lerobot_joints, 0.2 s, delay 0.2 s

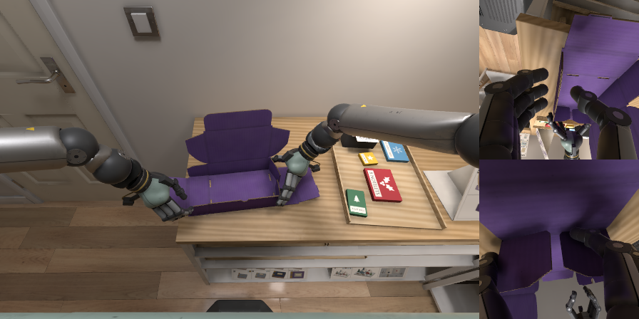R joints 80 33 -113 74 -44 32 -53, 542 -117 832, -18 56 -81, -98 -20 9, 126, tips 0 -89 136, 23 23 148, 0 85 139, -23 91 136. L joints 94 59 -123 120 -38 0 -26, 430 164 897, 7 -47 -88, 99 15 -1, 29, tips 0 24 145, 23 -23 146, 0 -22 146, -23 -22 147. Torso joints 788. Base. Head 0 53. Camera 125 1 1507, 61 0 -80, 0 -100 0
{"right_j1.pos": 79.6, "right_j2.pos": 33.5, "right_j3.pos": -112.9, "right_j4.pos": 73.7, "right_j5.pos": -44.0, "right_j6.pos": 32.1, "right_j7.pos": -53.4, "right_grip.pos": 100, "right_thumb_x.pos": 0.0, "right_thumb_y.pos": -88.6, "right_thumb_z.pos": 136.4, "right_index_x.pos": 23.0, "right_index_y.pos": 23.0, "right_index_z.pos": 147.8, "right_middle_x.pos": 0.0, "right_middle_y.pos": 85.1, "right_middle_z.pos": 139.2, "right_ring_x.pos": -23.0, "right_ring_y.pos": 90.8, "right_ring_z.pos": 135.8, "left_j1.pos": 94.3, "left_j2.pos": 58.8, "left_j3.pos": -122.9, "left_j4.pos": 120.3, "left_j5.pos": -37.7, "left_j6.pos": 0.0, "left_j7.pos": -25.9, "left_grip.pos": 23, "left_thumb_x.pos": 0.0, "left_thumb_y.pos": 24.3, "left_thumb_z.pos": 144.7, "left_index_x.pos": 23.0, "left_index_y.pos": -22.8, "left_index_z.pos": 146.4, "left_middle_x.pos": 0.0, "left_middle_y.pos": -22.5, "left_middle_z.pos": 146.5, "left_ring_x.pos": -23.0, "left_ring_y.pos": -22.4, "left_ring_z.pos": 146.5, "t1.pos": 787.9, "forward.pos": 0.0, "left.pos": 0.0, "turn_left.pos": 0.0, "pan.pos": 0.0, "tilt.pos": 52.7}

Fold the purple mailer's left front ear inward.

{"right_j1.pos": 78.1, "right_j2.pos": 33.6, "right_j3.pos": -112.8, "right_j4.pos": 73.4, "right_j5.pos": -42.0, "right_j6.pos": 31.2, "right_j7.pos": -54.4, "right_grip.pos": 100, "right_thumb_x.pos": 0.0, "right_thumb_y.pos": -86.9, "right_thumb_z.pos": 137.5, "right_index_x.pos": 23.0, "right_index_y.pos": 14.7, "right_index_z.pos": 148.3, "right_middle_x.pos": 0.0, "right_middle_y.pos": 85.0, "right_middle_z.pos": 139.7, "right_ring_x.pos": -23.0, "right_ring_y.pos": 89.3, "right_ring_z.pos": 136.7, "left_j1.pos": 87.9, "left_j2.pos": 53.7, "left_j3.pos": -123.0, "left_j4.pos": 111.6, "left_j5.pos": -32.9, "left_j6.pos": 1.0, "left_j7.pos": -31.0, "left_grip.pos": 24, "left_thumb_x.pos": 0.0, "left_thumb_y.pos": 24.5, "left_thumb_z.pos": 145.0, "left_index_x.pos": 23.0, "left_index_y.pos": -23.1, "left_index_z.pos": 146.5, "left_middle_x.pos": 0.0, "left_middle_y.pos": -22.8, "left_middle_z.pos": 146.6, "left_ring_x.pos": -23.0, "left_ring_y.pos": -22.7, "left_ring_z.pos": 146.6, "t1.pos": 787.0, "forward.pos": -0.1, "left.pos": 0.0, "turn_left.pos": 0.0, "pan.pos": 0.2, "tilt.pos": 52.7}
